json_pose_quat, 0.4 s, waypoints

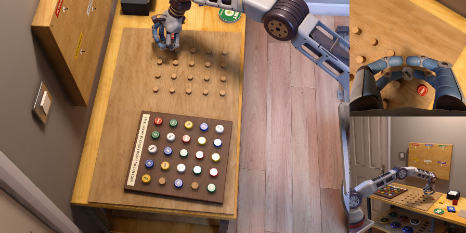R 1072 -298 51, 40 28 -87, 57 -82 0, 5, tips 18 -16 126, 18 5 125, -18 20 131, -18 -20 131. Base. Camera 821 720 1370, 11 -47 -88, -99 -11 -6
{"arm": {"position": [1.072, -0.298, 0.051], "rotation": [0.078, -0.923, -0.290, -0.242], "gripper": 0.005, "thumb": [0.018, -0.016, 0.126], "index": [0.018, 0.005, 0.125], "middle": [-0.018, 0.020, 0.131], "ring": [-0.018, -0.020, 0.131]}, "base": [0.000, 0.000, 0.000]}

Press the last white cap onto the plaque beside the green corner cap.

{"arm": {"position": [1.067, -0.283, 0.059], "rotation": [0.079, -0.923, -0.290, -0.242], "gripper": 0.006, "thumb": [0.018, -0.016, 0.127], "middle": [-0.018, 0.004, 0.122], "ring": [-0.018, -0.004, 0.122]}, "base": [0.000, 0.000, -0.001]}
